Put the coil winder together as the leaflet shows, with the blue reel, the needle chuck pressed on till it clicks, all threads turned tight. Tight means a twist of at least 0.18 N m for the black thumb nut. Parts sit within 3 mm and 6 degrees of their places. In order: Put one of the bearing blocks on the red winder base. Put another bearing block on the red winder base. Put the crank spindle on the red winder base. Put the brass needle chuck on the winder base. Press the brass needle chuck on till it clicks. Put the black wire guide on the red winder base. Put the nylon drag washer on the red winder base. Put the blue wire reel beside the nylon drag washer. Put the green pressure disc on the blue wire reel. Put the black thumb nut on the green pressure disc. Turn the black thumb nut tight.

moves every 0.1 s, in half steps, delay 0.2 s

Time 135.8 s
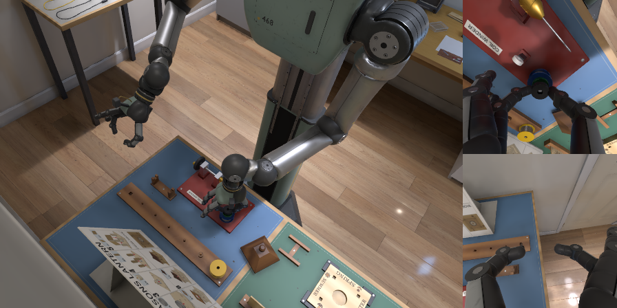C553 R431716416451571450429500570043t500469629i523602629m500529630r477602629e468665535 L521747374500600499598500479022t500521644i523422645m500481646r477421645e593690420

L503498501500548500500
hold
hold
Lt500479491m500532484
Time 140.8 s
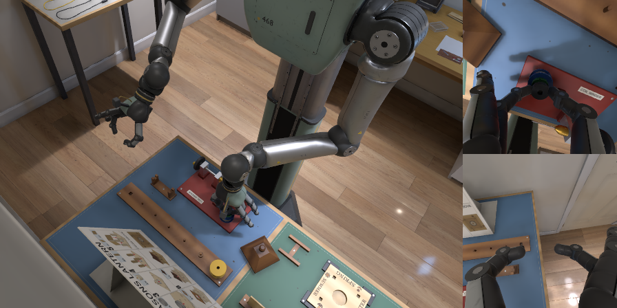C553 R431716416451571450429500570043t500469629i523602629m500529630r477602629e468665535 L521747374501600499410501543023t500522644i523415642m500481646r477412640e603691409

L503498501501618502500r500506503
L503498501500616500500
L503496501500616500500
L503498501503618501500e478498521
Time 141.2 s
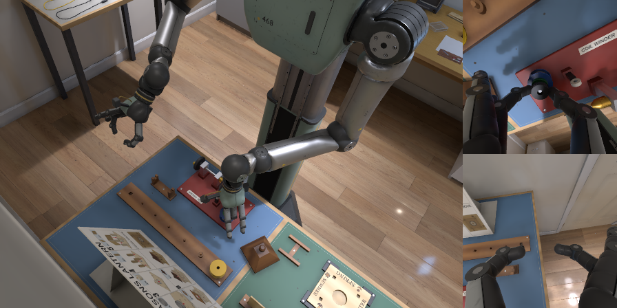C553 R430716416451571450429500570043t500469629i523602629m500529630r477602629e468665535 L521747374500600499479501598023t500521644i523412640m500481646r477420644e602691414

L503498501503618501500
L503496501500618500500
L503496501500618500500
L502498499502618499500
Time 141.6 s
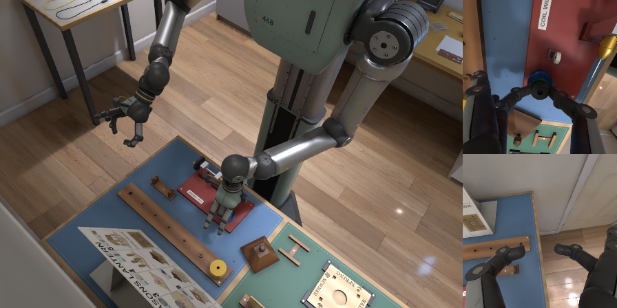C553 R430716416451571450429500570043t500469629i523602629m500529630r477602629e468664535 L521747374500600499571500571023t500521644i523412640m500481646r477422645e599691418

L503498501502616499500
L503496501502616499500
L503496501502616499500e462496509
L503498501500612500500
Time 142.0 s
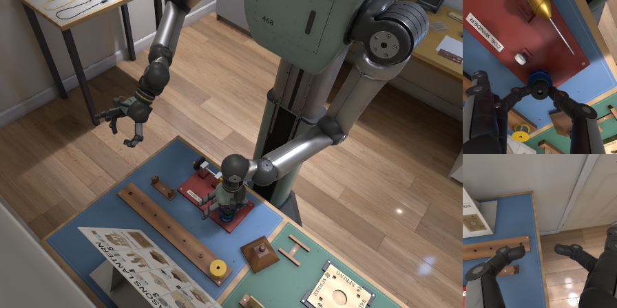C553 R431716416451571450429500570043t500469629i523602629m500529630r477602629e468664535 L521747374500600499599500489023t500521644i523411640m500481646r477422645e594690419

L503498501500568500500
L503496501500524500500
hold
hold
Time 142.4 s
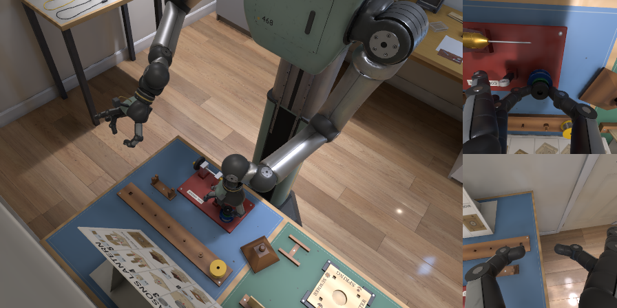C553 R430716416451571450429500570043t500469629i523602629m500529630r477602629e468665535 L521747374500600499574499432023t500521644i523411640m500481646r477422645e590690420

Lt500487495m500521491
L503496501500498500500t500501500m500501500
L503496501500496500500m500499500
L503498501
L503498501500498500500t500500499
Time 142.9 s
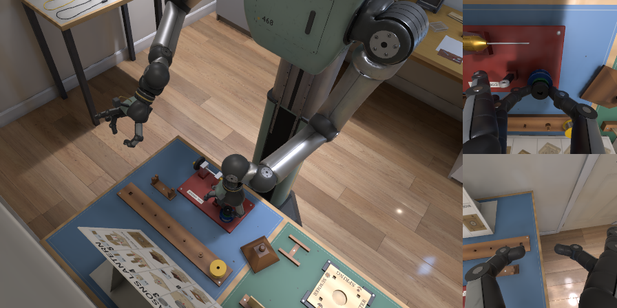C553 R431716416451571450429500570043t500469629i523602629m500529630r477602629e468665535 L521747374500600499573500432025t500522644i523411640m500480646r477422645e590690420

L503498501500490500500m500500499
L503500501500448500500t500503500m500497500
L502500499500406500500t500503500
L502498499500388500500t500503500
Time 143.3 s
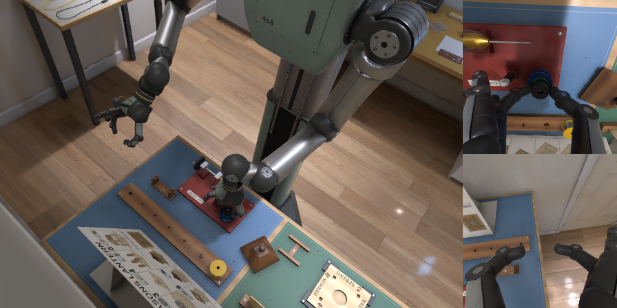C553 R431716416451571450429500570043t500469629i523602629m500529630r477602629e468665535 L521747374500600499580499439028t500524644i523411640m500479646r477422645e591690420

L503498501500384500500t500501500i500494496m500497500r500490495
L503500501498382501500r500484491
L503498501498384501500t500500501i500489492r500481488
L504498500500382500500
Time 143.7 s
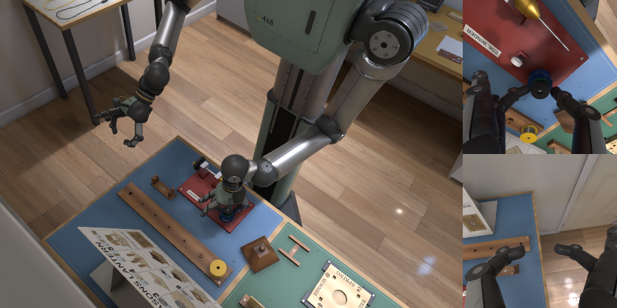C553 R431716416451571450429500570043t500469629i523602629m500529630r477602629e468665535 L521747374501600500598499520034t500527644i523410639m500475647r477417643e597691419

L504500500500384500500t500501501i500493494r500491493
L502500499498382501500i500493494r500494495
L502498499498382501500i500496497
L503498501500384500500i500496496
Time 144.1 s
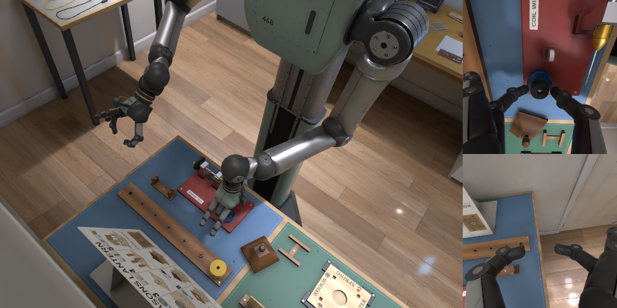C553 R431716416451571450429500570043t500469629i523602629m500529630r477602629e468665535 L521747374501600500546500589036t500527645i523403634m500474646r477401632e601691416

L503498501500382500500i500498498
L503498501499384498500i500498498
L503500501499386498500
L503500501498384501500e501500486
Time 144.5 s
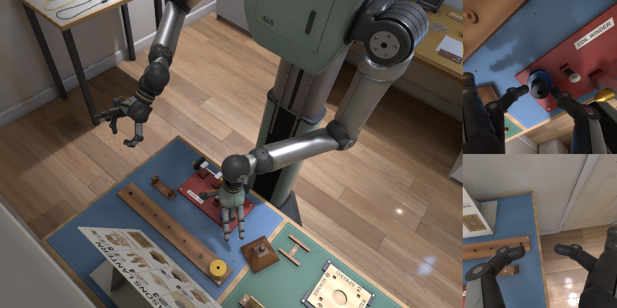C553 R431716416451571450429500570043t500469629i523602629m500529630r477602629e468665535 L521746374500600500460500592036t500528645i523399630m500474646r477398630e602691413

L503498501498384501500
L503498501500382500500
L503498501500384500500
L503498501499382498500
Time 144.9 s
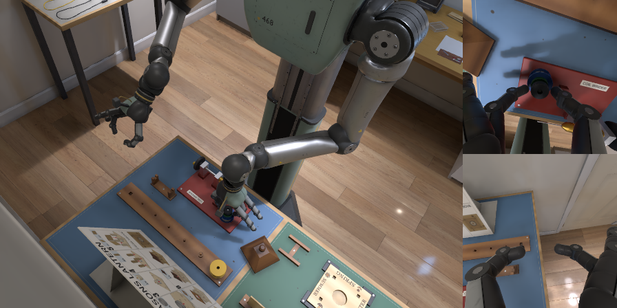C553 R431716416451571450429500570043t500469629i523602629m500529630r477602629e468665535 L521747374500600499407500537036t500528645i523398629m500474646r477398630e603691410

L503500501499390498500
L502500499500432500500
hold
L503498501500498500500
